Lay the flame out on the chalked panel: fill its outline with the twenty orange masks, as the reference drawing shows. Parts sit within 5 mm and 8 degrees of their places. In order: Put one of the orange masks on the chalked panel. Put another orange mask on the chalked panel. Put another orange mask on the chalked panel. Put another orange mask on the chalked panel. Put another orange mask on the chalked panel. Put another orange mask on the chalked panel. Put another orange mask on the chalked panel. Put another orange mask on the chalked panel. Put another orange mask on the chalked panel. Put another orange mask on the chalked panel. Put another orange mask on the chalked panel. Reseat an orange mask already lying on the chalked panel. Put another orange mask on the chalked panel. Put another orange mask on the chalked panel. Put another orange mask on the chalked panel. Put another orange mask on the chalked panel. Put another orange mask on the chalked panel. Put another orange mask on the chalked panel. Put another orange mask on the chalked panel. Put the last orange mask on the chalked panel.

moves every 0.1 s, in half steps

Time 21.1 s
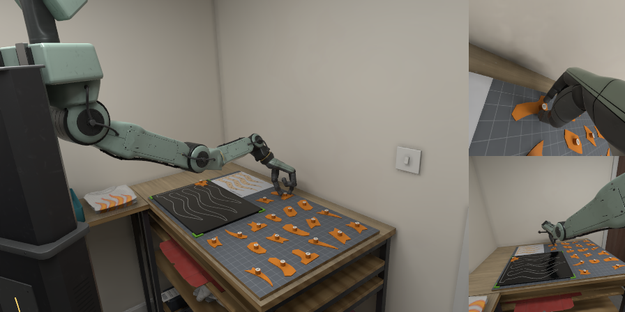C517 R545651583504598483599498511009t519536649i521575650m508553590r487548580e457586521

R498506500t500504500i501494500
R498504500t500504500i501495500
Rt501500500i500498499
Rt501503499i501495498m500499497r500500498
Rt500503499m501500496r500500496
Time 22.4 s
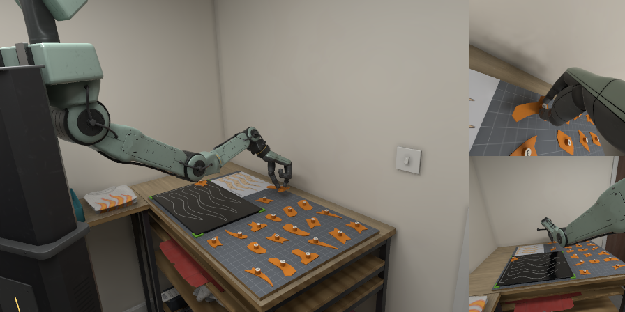C517 R540642585506598484597497523003t519539648i521570650m508553582r487549573e453594518

R439486519500454500500
R433494520500448500500
R424498524500442502500
R410500529499432502500t501504499
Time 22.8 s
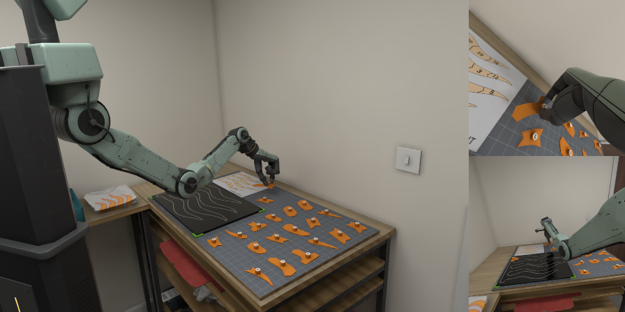C517 R526639590513598488581497559003t519539648i521570650m508553582r487549573e445607511

R397502533499422502500
R391500536500416502500
R391500534500414502500m500500499
R391502534500416502500
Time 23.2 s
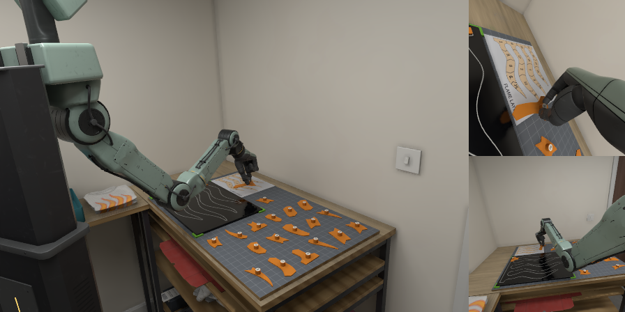C517 R502639598518598496531498595003t520540648i521570650m508553582r487549573e438614506

R391502536501416504500
R391502536501414504500
R391500536499414502500
R391500536499414502500
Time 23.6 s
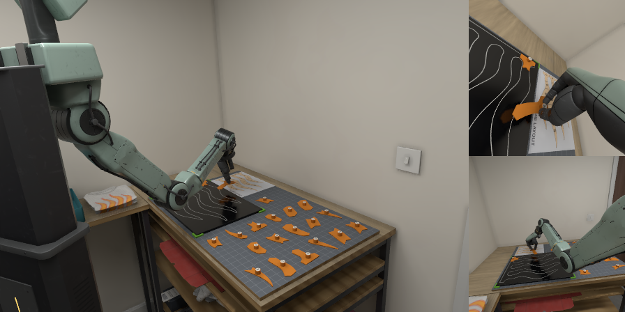C517 R478640606517598508467498595003t520540648i521570650m508553581r487549573e437613508

R391500536499414504500
R393500535499416504500
R398500537499418504500
R403506533499424502500
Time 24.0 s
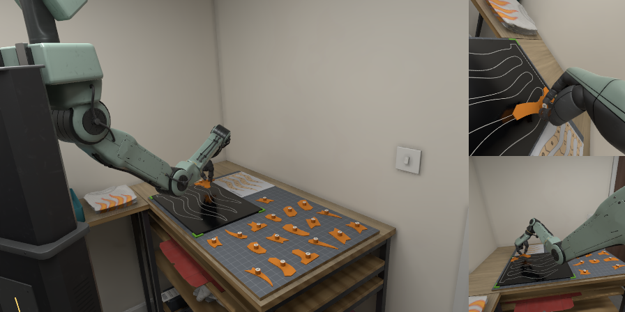C517 R455640614508598516417498556003t520540648i521570650m508553581r487549573e436604520

R410510529500430502500
R426514526499440502500
R439516521499450502500
R454520515500464502500
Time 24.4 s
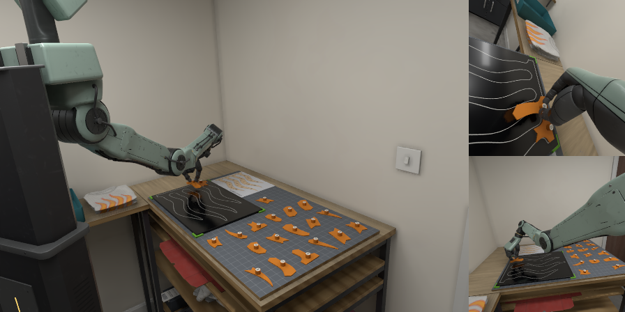C517 R437643620500598517401498512003t520540648i521570650m508553581r487549573e434590533

R471524509500478500500
R488522503500490500500
R496514501
R500512500
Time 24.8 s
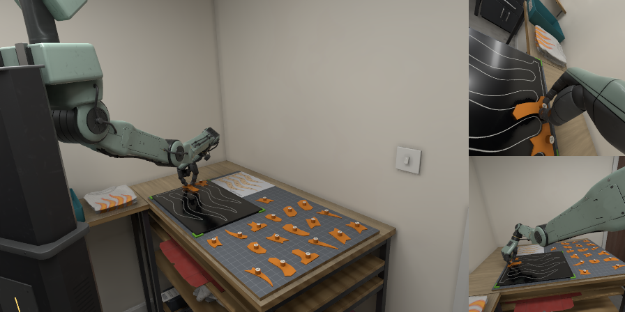C517 R433648621498598517400497502002t520540648i521570650m508553581r487549573e433585537

R500508502m500500501
R500506500
Rt500503500
hold
hold
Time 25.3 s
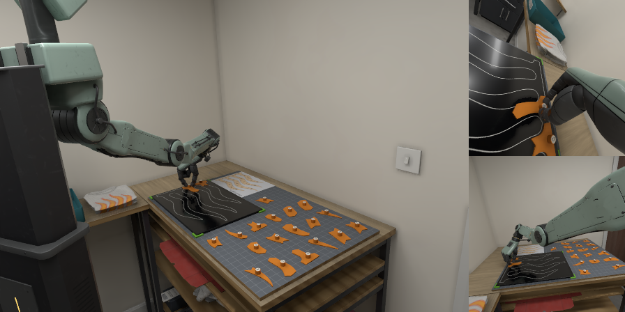C517 R433649621498598517400497502002t520540649i521570650m508553582r487549573e433584537

hold
R503500503500498500500
R505500505500496500500t500502499i500498499
Rt500501500i500499500
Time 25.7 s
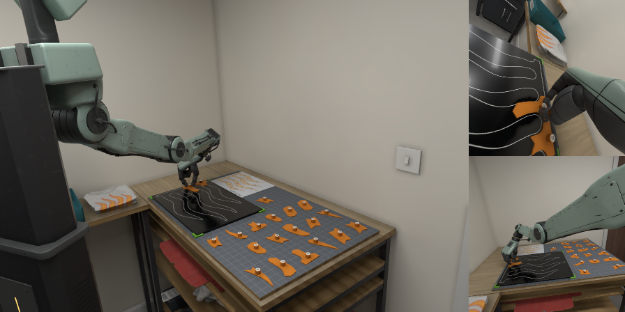C517 R434649622497598517400497500002t520540648i521571650m508553582r487549573e433581538

R502500501t500499500i500500499
Ri500501500
Rt500498500
Ri500501500
R500500500t500498500i500502500
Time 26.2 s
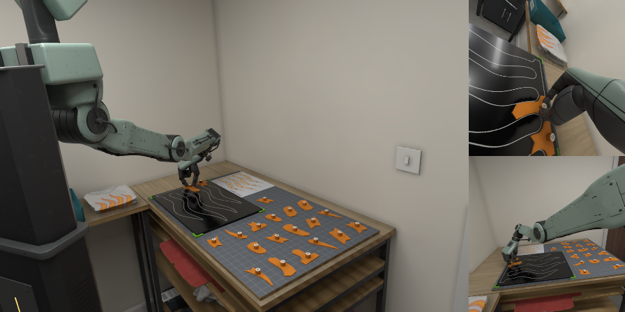C517 R434649622497598517400497500005t520538649i521572650m508553582r487549573e434581538

Rt500498500
Rm500500502r500500501
R500496500
R500492500t500499500i499503500m500500503r500499504
R500490500t500496500i499505500m500500503r500499505
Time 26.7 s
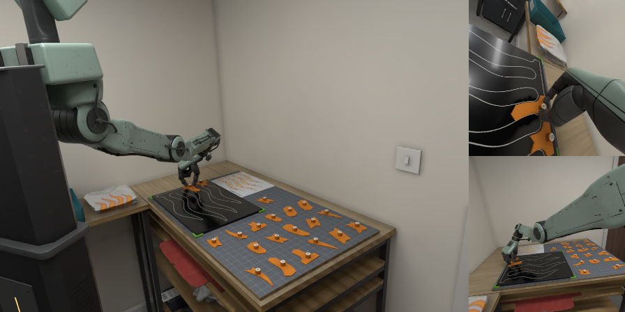C517 R434648622497598517400497500008t520536649i521574650m508553584r487549574e434581538

R500488500i499505500
R501482498500502500500m499500503r500500503
R504478493500504500500
R512482483498512500500m500500502
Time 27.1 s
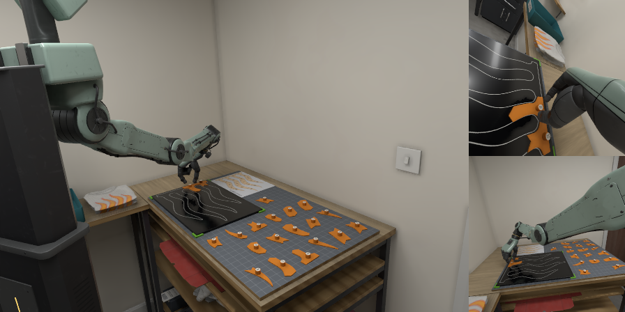C517 R434645622498598518400498501014t520533649i520579650m508553587r487548579e433584537

R519486475498522500500m500500502r500500501
R520490471498524500500
R521492468498528500500
R528496461498534500500
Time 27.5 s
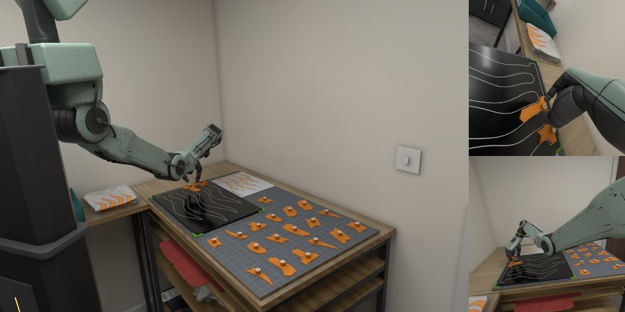C517 R439641615501599516402498520014t520533649i520580650m508553589r487548580e433597528

R535498455498540500500
R534498453499542502500
R537500448497544503500
R545502438497552503500
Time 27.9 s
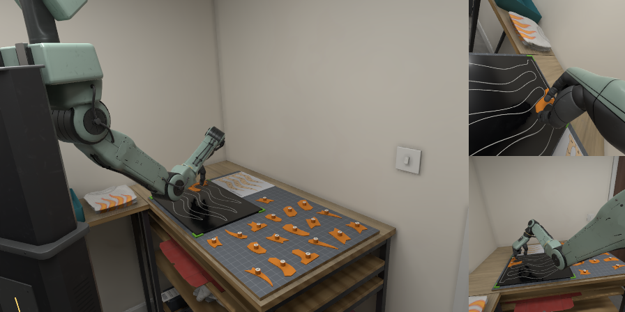C517 R447641604505599514414497550014t520533649i520580650m508553589r487548580e433611514

R552500432496560501500
R558500423496566501500
R564500413497574503500
R571502407497582505500
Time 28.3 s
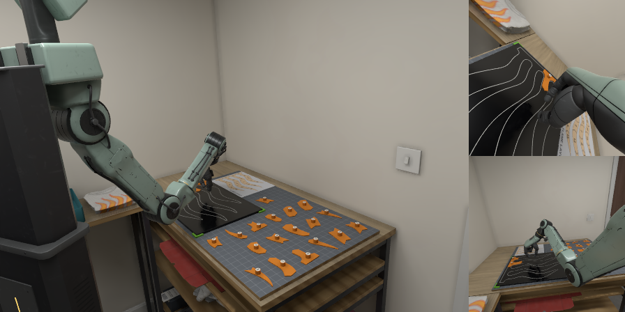C517 R460641587508599508449497586014t520533649i520580650m508553589r487548580e430623497

R574502404497586505500
R575502400499586504500
R577502398499588502500
R577502400499588502500
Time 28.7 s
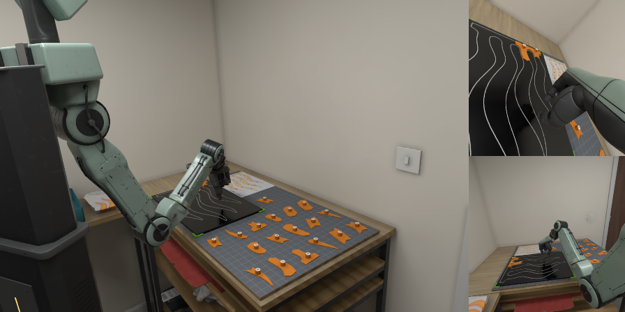C517 R474641568507600503505496600014t520533649i520580650m508553589r487548580e423631480

R577502400499588504500
R577502400499588504500
R577500400500586502500
R577502398500586500500
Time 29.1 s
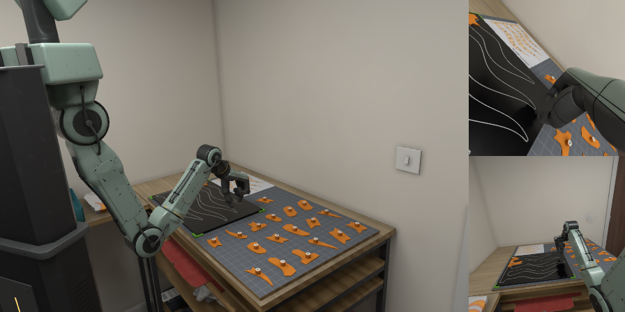C517 R493641542504600500572497569014t520533649i520580650m508553589r487548580e419634472

R577506398500588502500
R571510407500580502500
R560516422500568500500
R544520442498550499500
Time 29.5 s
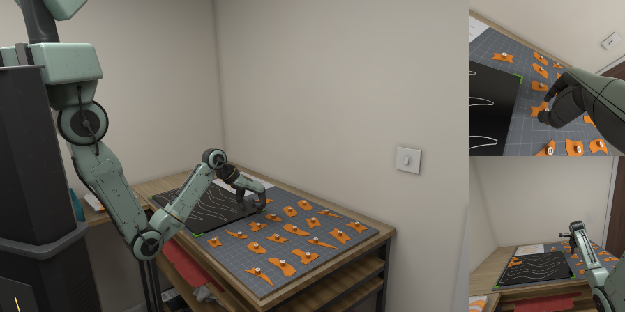C517 R507643522502600501599498516014t520533649i520580650m508553589r487548580e420635470

R525518467498528499500
R511516487498512499500
R503514497
R500510500
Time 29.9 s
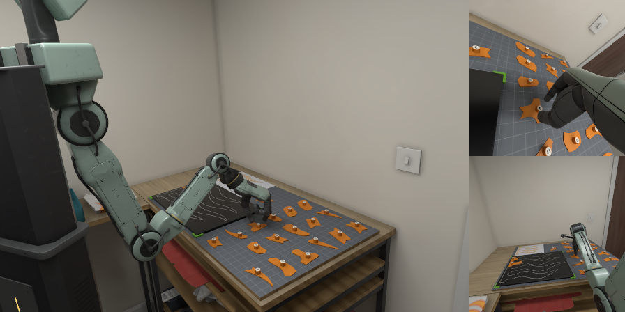C517 R511646517502600500600498502014t520533649i520580650m508553589r487548580e420635469

R500504500
hold
hold
R500510502t500502500
